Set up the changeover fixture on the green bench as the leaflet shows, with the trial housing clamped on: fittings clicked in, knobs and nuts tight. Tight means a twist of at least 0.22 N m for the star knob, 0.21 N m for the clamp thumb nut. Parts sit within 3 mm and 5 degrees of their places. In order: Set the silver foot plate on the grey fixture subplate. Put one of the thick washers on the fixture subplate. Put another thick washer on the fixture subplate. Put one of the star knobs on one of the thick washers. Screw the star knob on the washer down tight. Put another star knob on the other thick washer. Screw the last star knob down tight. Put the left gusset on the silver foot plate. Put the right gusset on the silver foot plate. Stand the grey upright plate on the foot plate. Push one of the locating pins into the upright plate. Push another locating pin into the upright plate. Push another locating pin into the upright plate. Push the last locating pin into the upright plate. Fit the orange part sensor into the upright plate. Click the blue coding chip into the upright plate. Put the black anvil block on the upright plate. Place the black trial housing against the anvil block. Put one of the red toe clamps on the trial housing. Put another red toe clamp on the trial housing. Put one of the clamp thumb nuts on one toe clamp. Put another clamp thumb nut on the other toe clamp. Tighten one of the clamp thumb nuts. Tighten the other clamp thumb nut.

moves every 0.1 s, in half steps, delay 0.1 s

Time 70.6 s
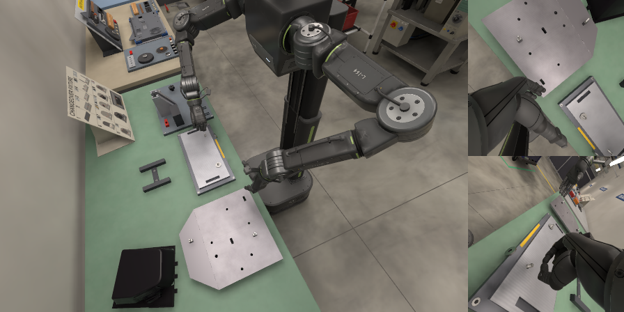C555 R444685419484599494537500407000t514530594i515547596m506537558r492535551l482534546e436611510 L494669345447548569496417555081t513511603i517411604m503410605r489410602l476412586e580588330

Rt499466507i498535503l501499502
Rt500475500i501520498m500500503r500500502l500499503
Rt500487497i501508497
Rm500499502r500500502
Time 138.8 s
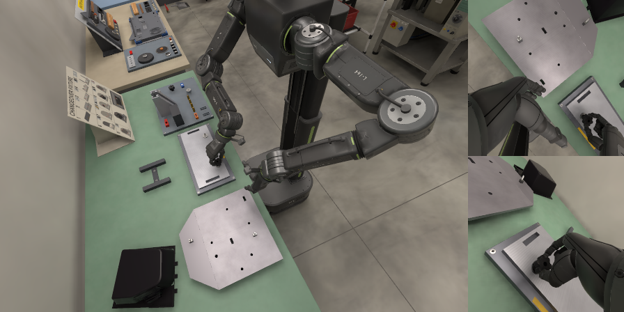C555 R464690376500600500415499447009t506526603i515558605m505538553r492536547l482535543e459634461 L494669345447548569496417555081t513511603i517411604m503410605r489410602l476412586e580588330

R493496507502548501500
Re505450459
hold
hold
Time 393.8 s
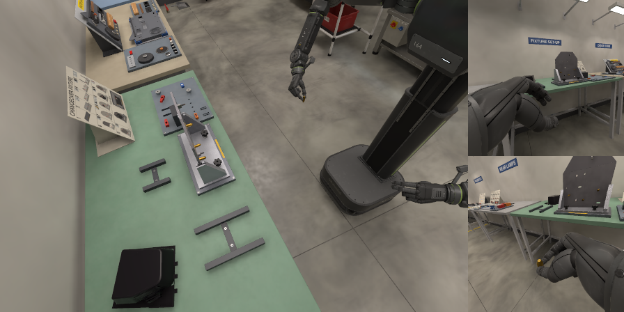C555 R566685460543566439420498440001t513529604i514548605m506538553r491536547l482535543e601605538 L623679335445562557583546531030t512482604i520439606m505439606r492466556l482467550e714608318

R502442501e500448500 L503442502e504452501
R502442501e500446500 L503442502e504450501
R503448500e498450499 L500448503e497452500
R503464500e496462495 L502464501e488458499
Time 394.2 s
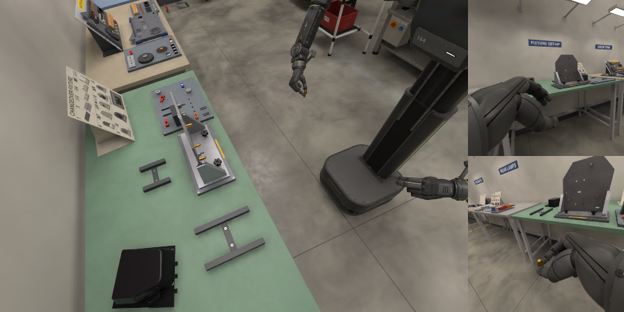C555 R566677460543567439420498440001t513529604i514548605m506538553r491536547l482535543e601597538 L623670335445562557583546531030t512482604i520439606m505439606r492466556l482467550e715601318

Re498478496
hold
hold
hold
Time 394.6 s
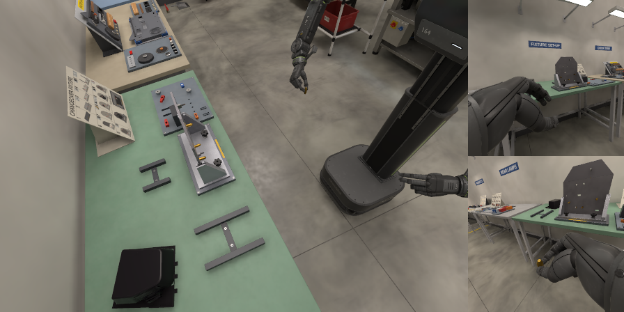C555 R566673460544566439420498440001t513529604i514548605m506538553r491536547l482535543e601592538 L623666335445562557583546531030t512482604i520439606m505439606r492466555l482467550e714596318

hold
B501499500
B505497500
B511495500
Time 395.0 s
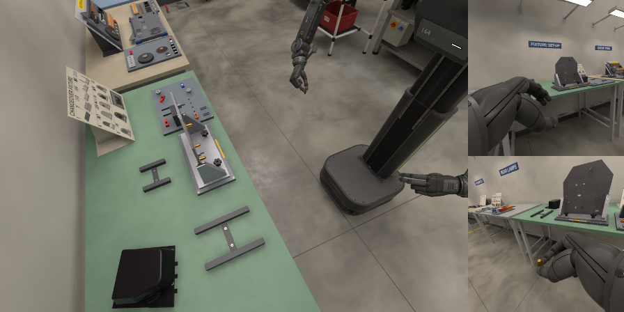C555 R566673460543566439420498440001t513529604i514548605m506538553r491536547l482535543e601592538 L623666335445562557583546531030t512482604i520439606m505439606r492466556l482467550e714596318

B518492500
B524489501
B529486501
R498500503 B534483501
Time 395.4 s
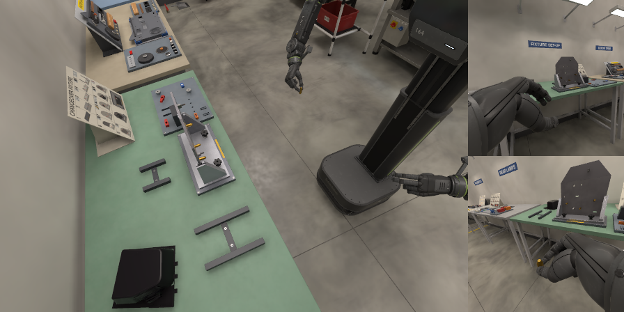C555 R559672460543567439420498440001t513529604i514548605m506538553r491536547l482535543e593592538 L616666335445562557583546531030t512482604i520439606m505439606r492466556l482467550e706596318

B539481501
B543479501
B547477501
B551475501
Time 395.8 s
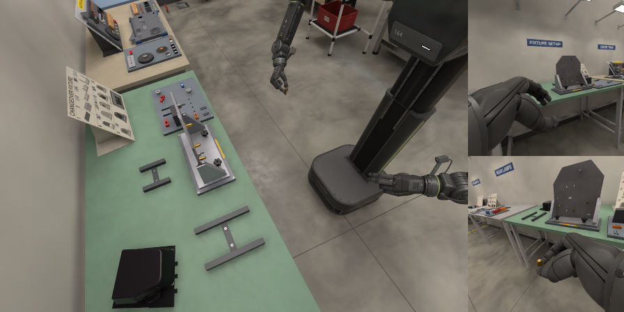C555 R541672461544566439420498440001t513529604i514548605m506538553r491536547l482535543e575592539 L598666336445562556583546531030t512482604i520439606m505439606r492466555l482467550e689596320

B555473501
B557472501
B558471501
B560471501
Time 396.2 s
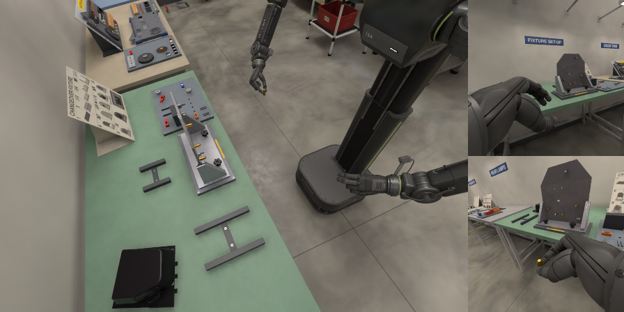C555 R515673463544566440420498440001t513529604i514548605m506538553r491536547l482535543e549592541 L572666338445562556583546531030t512482604i520439606m505439606r492466555l482467550e663596322

B561471501
L502498501 B560471501
B559471502
B559471502
